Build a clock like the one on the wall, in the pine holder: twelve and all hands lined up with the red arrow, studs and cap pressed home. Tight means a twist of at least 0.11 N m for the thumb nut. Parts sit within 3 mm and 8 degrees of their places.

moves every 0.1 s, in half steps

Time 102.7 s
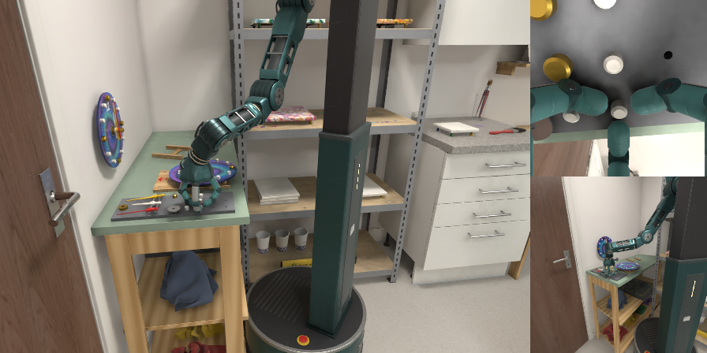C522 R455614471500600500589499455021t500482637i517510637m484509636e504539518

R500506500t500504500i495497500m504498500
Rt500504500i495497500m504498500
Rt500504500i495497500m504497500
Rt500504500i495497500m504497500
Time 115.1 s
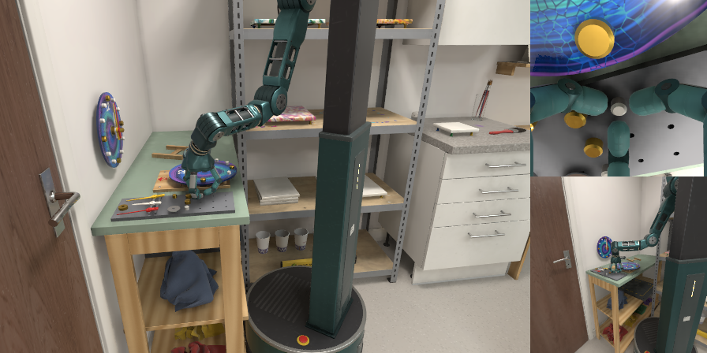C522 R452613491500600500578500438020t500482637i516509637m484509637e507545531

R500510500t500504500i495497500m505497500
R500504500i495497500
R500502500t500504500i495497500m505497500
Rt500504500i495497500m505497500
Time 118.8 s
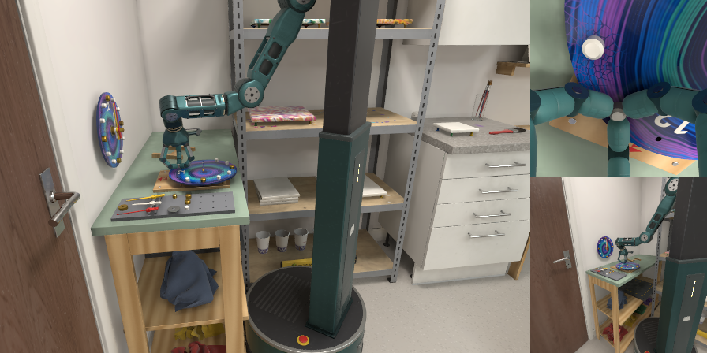C522 R423608540500600500517500401012t500485636i511507637m488507636e488541543

R500500500t500497499i502501499m498501499
R500492500t500491500i509505500m491505500
R500484500t500490501i510506501m490505501
R501476496500498500500
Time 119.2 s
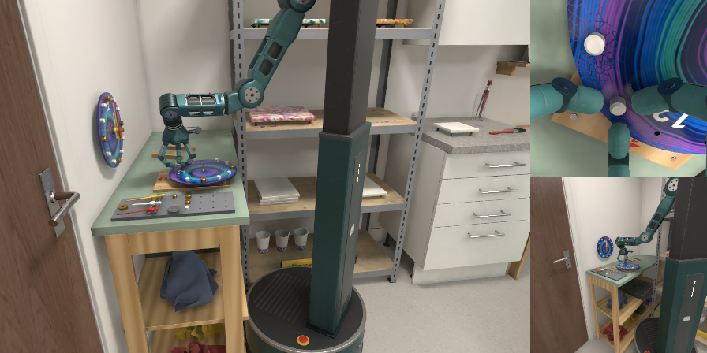C522 R423605540500600500517500401030t500476636i519511636m480512636e489541543

R505470486500490500500
R516472452500466500500
R530480417500442500500
R538488398500430500500
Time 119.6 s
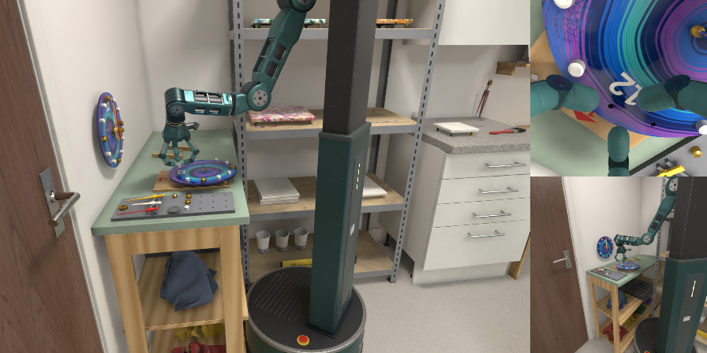C522 R428600527500600500546500411035t500474636i522513637m478513637e494543541

R539492389500424500500
R538500388498422499500
R538508391498422499500
R538516391497422500500
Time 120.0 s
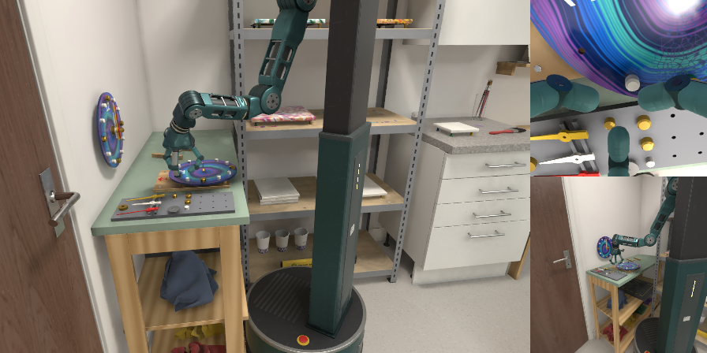C522 R436601503500600501588500453035t500474636i522513637m477513637e502545536

R538524391497424500500
R536530397498430499500
R531532410498438499500
R519534442497458500500
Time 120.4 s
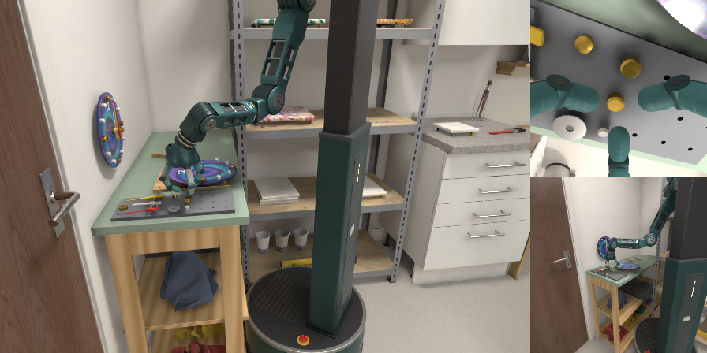C522 R444607482500600501600500502035t500474636i522513637m477513637e505545531

R509532474497482500500
R502520494
hold
hold
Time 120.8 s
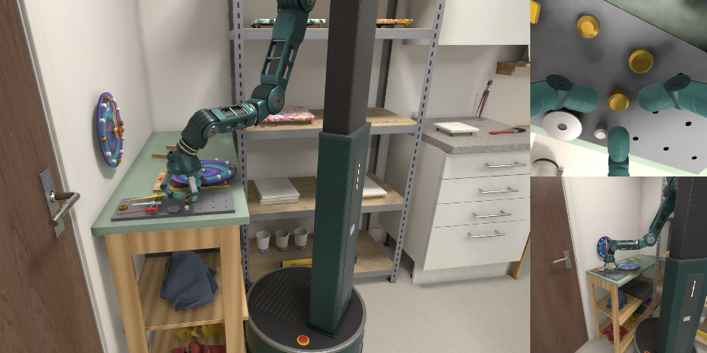C522 R444611480500600500600500506035t500474636i522513637m477513637e505544530

R499500502500500500500
hold
R500502500t500504500i497498499m503498499
R500510500t500506500i495497499m505497499
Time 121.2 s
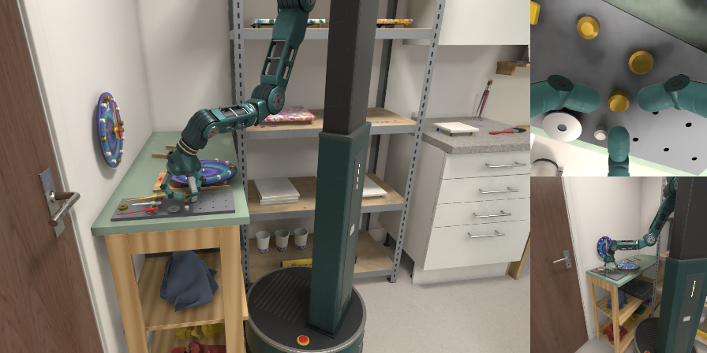C522 R444611480500600500600500506032t500476636i521512637m479512637e505545530

R500518500i495497500m505497500
R500518500t500504500i496498500m504498500
R500512500t500503500i496498500m504498500
Rt500503500i496497500m504497500
